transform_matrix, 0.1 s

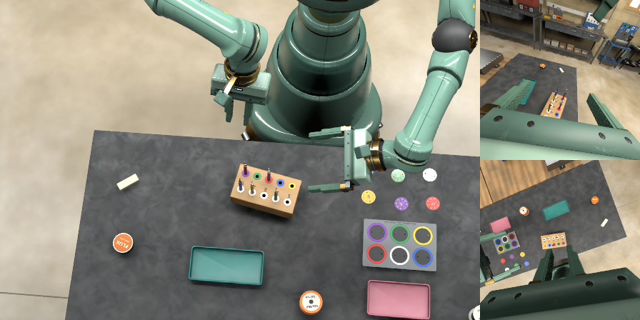R 544 -199 423, 34 -5 -94, -14 -99 0, 26. L 592 -32 314, 3 -91 -41, -100 -4 0, 110. Camera 1167 -105 1945, -33 -5 -94, -8 100 -3
right matrix: 0.930 -0.138 0.340 0.544 -0.129 -0.990 -0.050 -0.199 0.343 0.002 -0.939 0.423; gripper: 0.026
left matrix: 0.018 -0.999 0.032 0.592 -0.412 -0.037 -0.910 -0.032 0.911 0.003 -0.412 0.314; gripper: 0.110

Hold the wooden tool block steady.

right matrix: 0.931 -0.137 0.339 0.545 -0.128 -0.991 -0.049 -0.199 0.343 0.002 -0.939 0.404
left matrix: 0.018 -0.999 0.033 0.591 -0.412 -0.037 -0.911 -0.032 0.911 0.003 -0.412 0.294
